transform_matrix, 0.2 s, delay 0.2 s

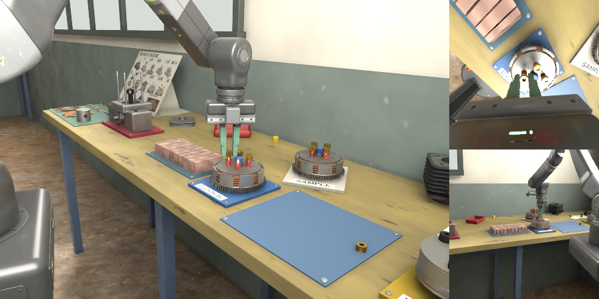R 563 184 90, -1 0 -100, 96 -27 -1, 16. Base. Camera 215 -562 360, 39 87 -31, 91 -41 2
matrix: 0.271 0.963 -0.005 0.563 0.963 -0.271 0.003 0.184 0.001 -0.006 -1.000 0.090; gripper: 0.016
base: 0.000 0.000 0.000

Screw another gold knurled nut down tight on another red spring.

matrix: 0.762 0.648 0.001 0.563 0.648 -0.762 0.002 0.184 0.002 -0.001 -1.000 0.087; gripper: 0.000
